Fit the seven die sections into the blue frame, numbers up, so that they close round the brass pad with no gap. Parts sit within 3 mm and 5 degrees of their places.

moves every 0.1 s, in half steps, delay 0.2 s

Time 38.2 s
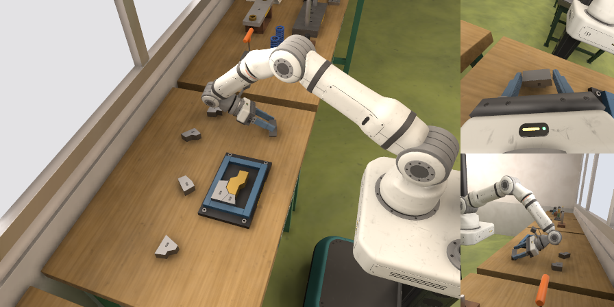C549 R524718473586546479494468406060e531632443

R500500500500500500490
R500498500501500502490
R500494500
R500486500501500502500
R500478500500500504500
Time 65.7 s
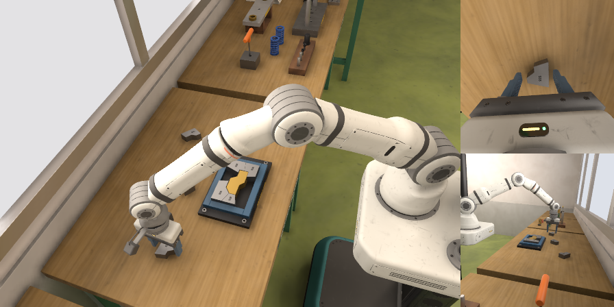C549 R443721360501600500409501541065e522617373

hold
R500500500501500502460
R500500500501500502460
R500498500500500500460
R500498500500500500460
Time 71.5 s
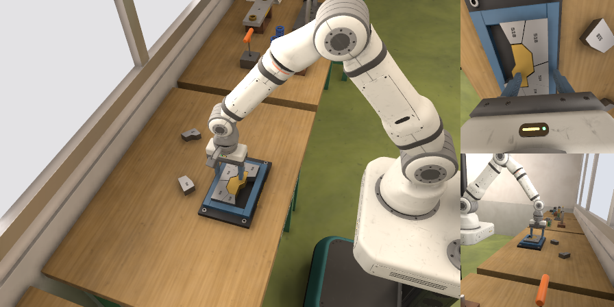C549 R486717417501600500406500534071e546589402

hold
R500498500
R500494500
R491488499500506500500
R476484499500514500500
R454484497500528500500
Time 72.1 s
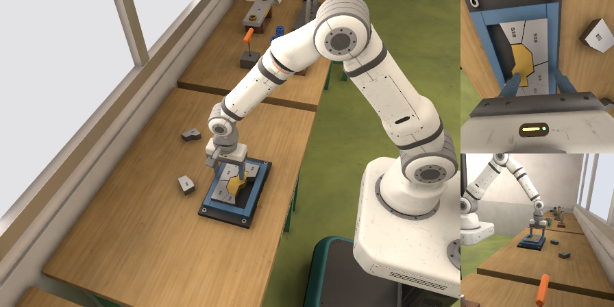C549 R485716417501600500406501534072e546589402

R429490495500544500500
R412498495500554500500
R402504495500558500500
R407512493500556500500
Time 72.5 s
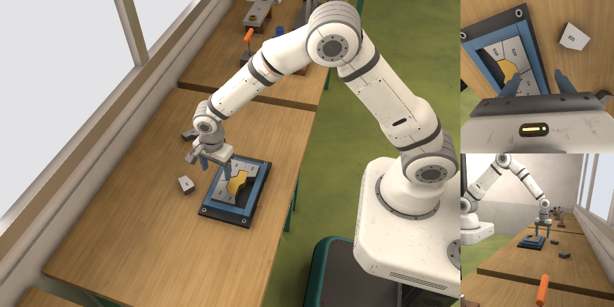C549 R471713417501600500421501561072e540595402

R420520493501550502500
R443522497501536502500
R467516498501520502500
R487508499498510501500
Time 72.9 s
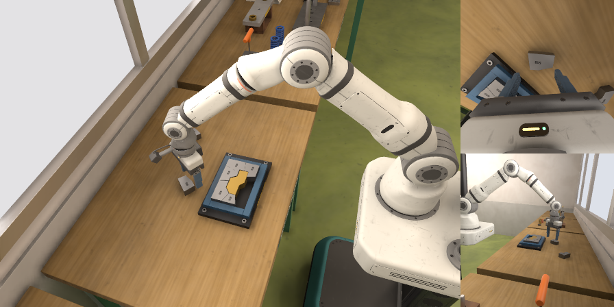C549 R454717416501600501447500585072e529606401

hold
hold
hold
hold
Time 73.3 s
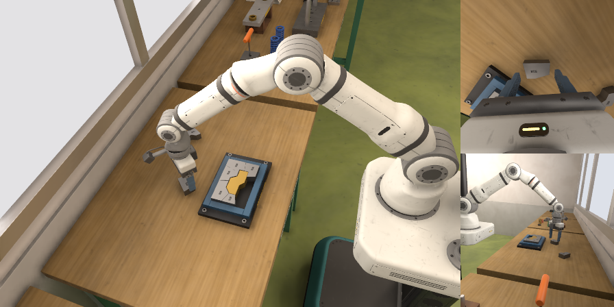C549 R452718416501600500451501587072e528608402

R500500500
R500502500
R500504500
R500510500
R498516501503500501500
R498516501
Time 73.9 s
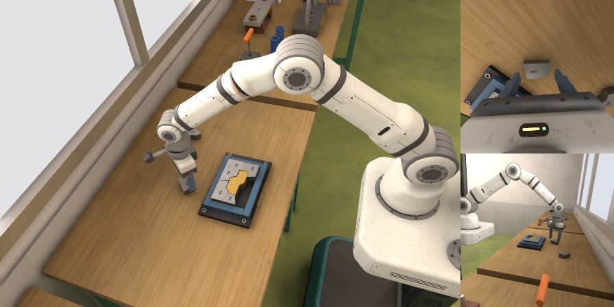C549 R452719416501600500451501587072e528608402

R499512498
R500506500
hold
hold
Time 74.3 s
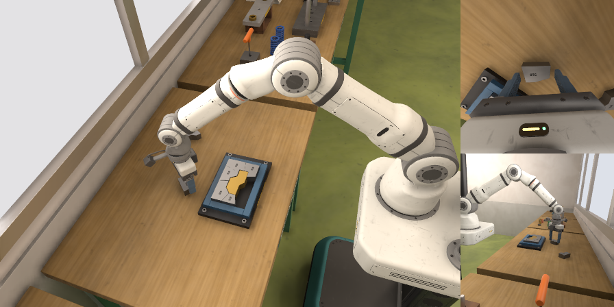C549 R452722415501600501451500587072e526610402

R502500499500498500460
R502500499500498500460
R500500500500500500460
R500500500500500500460
R500500500500500500460
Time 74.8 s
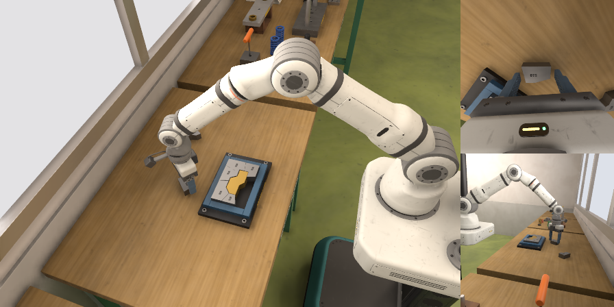C549 R452722415501600501450500587062e526610402

R500500500500500500490
R500498500500500500490
R500494500500500500490
R502488499
R504470499500494500500
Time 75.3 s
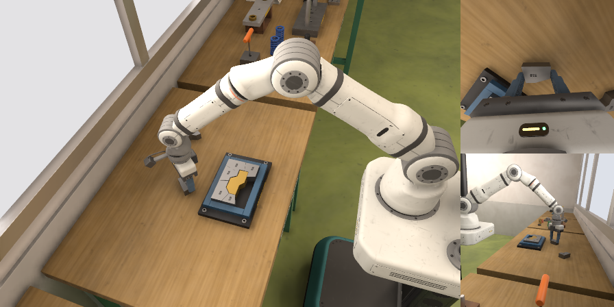C549 R452722416501600501450500587054e526610402

R509454496500484500500
R520444490500468500500
R531448486500452500500
R538462483500438500500
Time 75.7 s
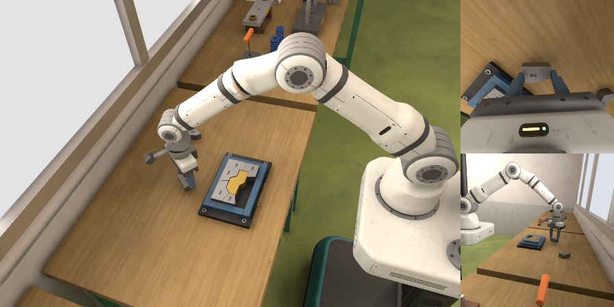C549 R453716415501600501443500582054e528607401

R544478481500432500500
R546490480499428498500
R544494481499428498500
R544498481500428500500
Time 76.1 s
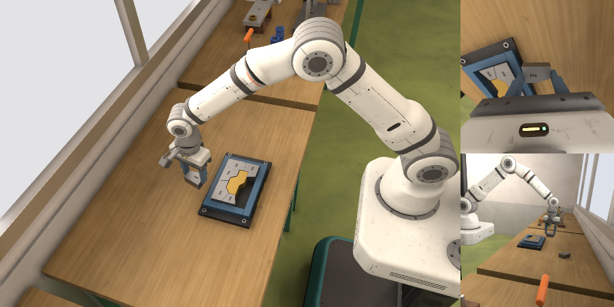C549 R462709411500600501412500548054e536598399

R545498478500428500500
R545496478499428498500
R544496481499428498500
R544498481500426500500
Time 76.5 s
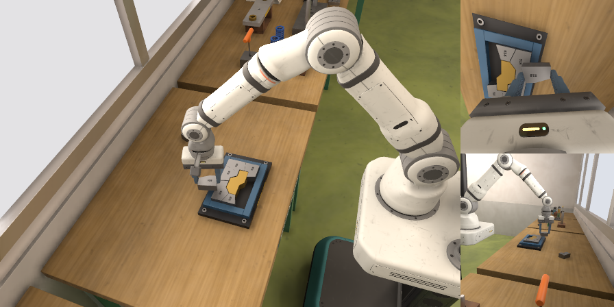C549 R471709407500600501400500497054e541592396

R546496480500426500500
R546496480499428498500
R544498481499428498500
R543500479500428500500
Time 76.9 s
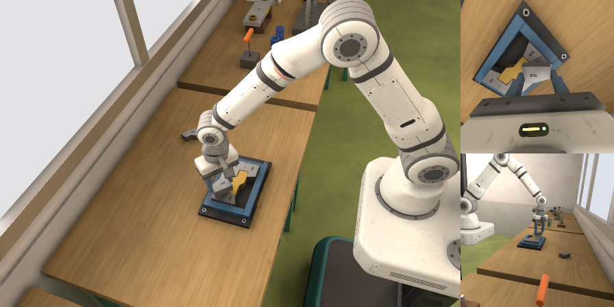C549 R482709402500600500420501440054e548587394

R543502479500430500500
R538504483500440500500
R532506488499452498500
R520504492499468498500
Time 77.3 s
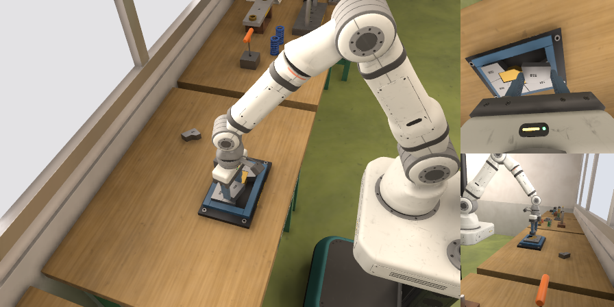C549 R490710398500600500454500411054e552584392

R509500495500484500500
R504500499500494500500
R502498499
hold
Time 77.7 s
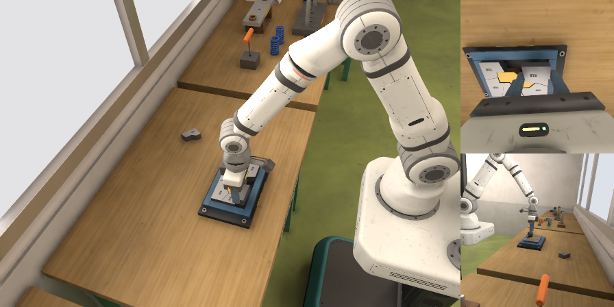C549 R493711396501600500473500404054e554583391

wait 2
R500498500498500501500
R502502499
R503506501
R500508500
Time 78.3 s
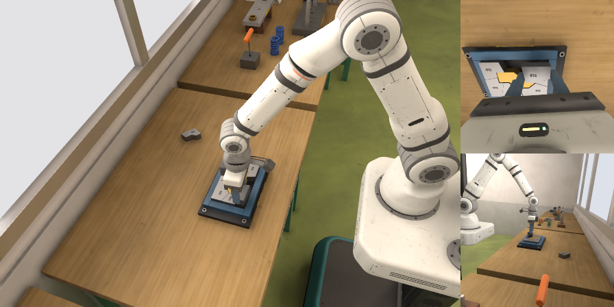C549 R493711396501600499473499404054e554583392

R500508500
R500508500
R500508500
R500510500
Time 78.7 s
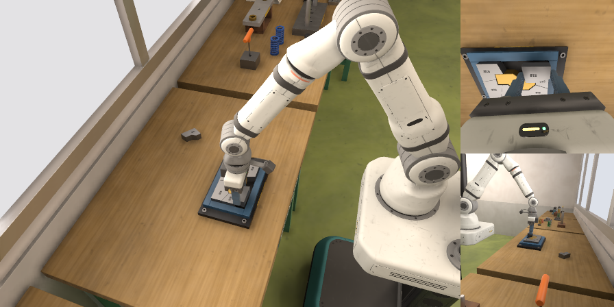C549 R493713396500600499473499404054e553583392

R500510500
R502508499
R502506499
R500508500
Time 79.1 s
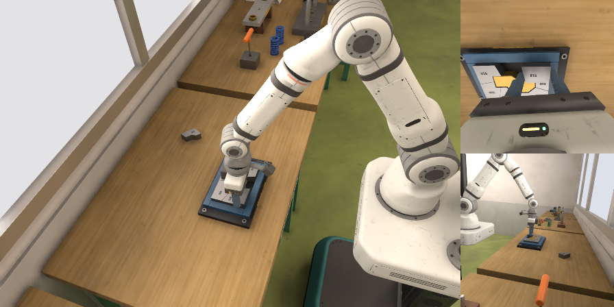C549 R493716396501600499473499404054e551585392

R500510500
R500506500
hold
hold
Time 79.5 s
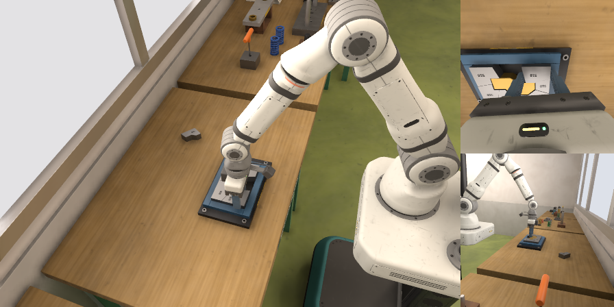C549 R493719396501600499473499404054e549586392

R500502500500500500510
R500502500500500500506
hold
hold
R502496499
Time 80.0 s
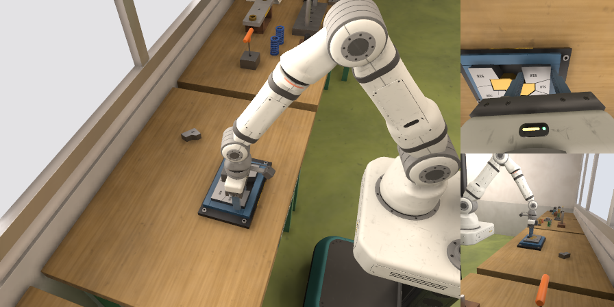C549 R493719396500600499473499404060e549586392

R502492499
R500482504500498500500
R494472511500496500500
R484472525500492500500
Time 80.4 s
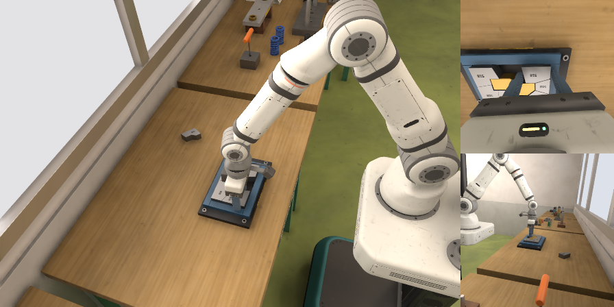C549 R493718396500600499474499404060e550585392

R471482546500486500500
R459494565500480500500
R450498580500476500500
R445500586502474499500
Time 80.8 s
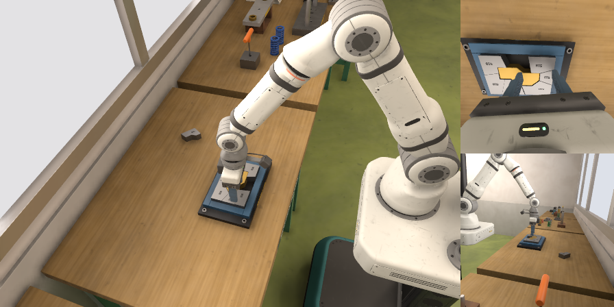C549 R490713402500600499480499402060e551585394

R444500588503474501500
R444500588501474502500
R444500588500474500500
R444500588502472499500
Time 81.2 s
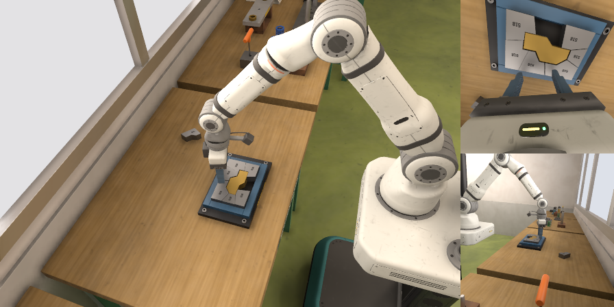C549 R479713419501600499498499400060e544591403

R444500586503472501500
R444498586501474502500
R444498588500474500500
R444502588502474499500
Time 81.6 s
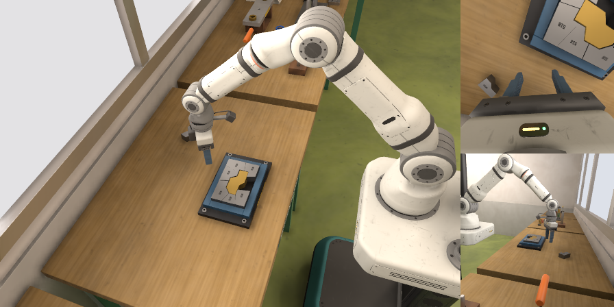C549 R465713440501600499521499402060e536603415

R444506586503474501500
R449514578501476502500
R458522568501480502500
R469522548500486500500
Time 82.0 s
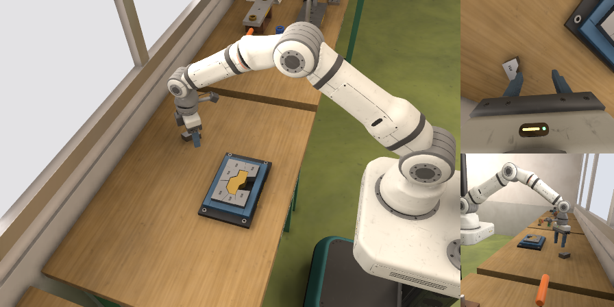C549 R453714459501600499539499408060e528618425

R482516526500492500500
R491508510501496502500
R497502503
hold
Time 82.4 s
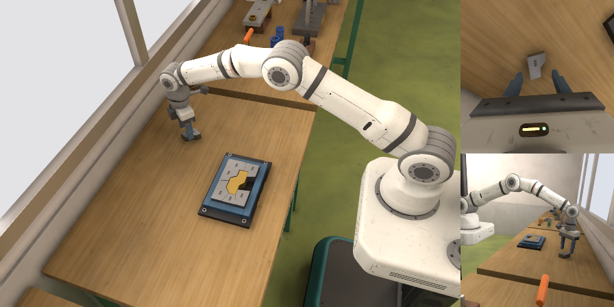C549 R448718468501600499548498412060e525628429

hold
hold
R502500499
R500504500
R501510502
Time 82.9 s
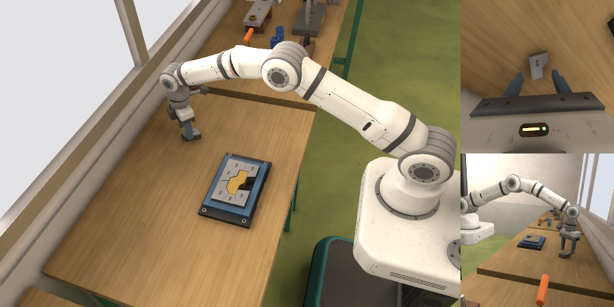C549 R448718468501600499548499412060e525628429

R501514502
R503512501
R502508499
R500504500
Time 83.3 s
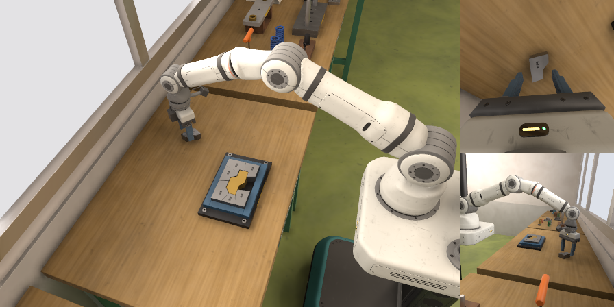C549 R448720469501600499548499412060e525629429

hold
hold
hold
R502500499502500499460
R500500500502500499460
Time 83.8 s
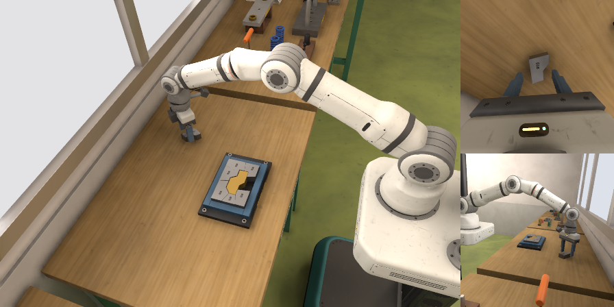C549 R448721469501600499548499412060e524629429

R499498498500500500460
R500498500500500500460
R502500499500500500460
R500500500500500500462
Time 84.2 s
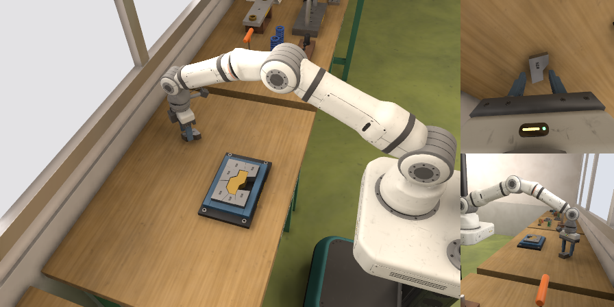C549 R448721469501600500548499412042e524629429

hold
hold
R500496500
R500492500
R503478497500502500500
